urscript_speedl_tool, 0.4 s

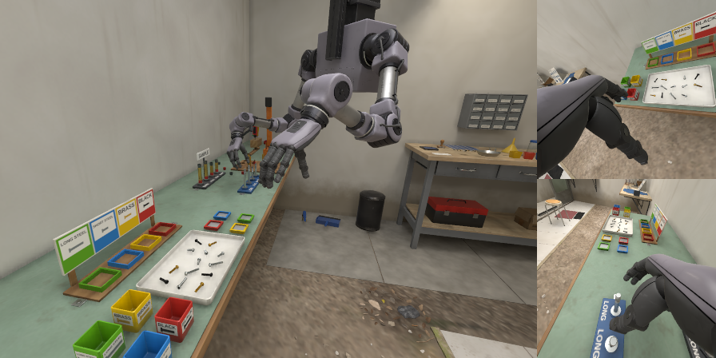R -122 329 1265, 40 91 -13, -45 7 -89, 76, tips 15 3 124, 25 92 125, 5 95 125, -11 40 66, -27 38 60. L 45 181 576, 0 100 0, 88 0 48, 96, tips 15 12 123, 26 -105 124, 5 -106 125, -16 -106 122, -40 -102 103. Base. Camera 464, 1 31 95, 100 -2 0

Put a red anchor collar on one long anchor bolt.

speedl(in_tool([-0.191, -0.154, -0.057, -0.38, -0.19, 0.88]), a=5) # right
rq_move(140) # right
set_thumb([0.000, 0.033, 0.000]) # right
set_index([-0.003, -0.036, 0.000]) # right
set_middle([0.000, -0.036, 0.000]) # right
set_ring([0.000, 0.000, 0.000]) # right
set_little([0.000, 0.000, 0.000]) # right
speedl(in_tool([0.000, 0.000, 0.000, 0.00, 0.00, 0.00]), a=5) # left
rq_move(0) # left
set_thumb([0.000, 0.000, 0.000]) # left
set_index([0.000, 0.000, 0.000]) # left
set_middle([0.000, 0.000, 0.000]) # left
set_ring([0.000, 0.000, 0.000]) # left
set_little([0.000, 0.000, 0.000]) # left
set_base([0.000, 0.000, 0.000])
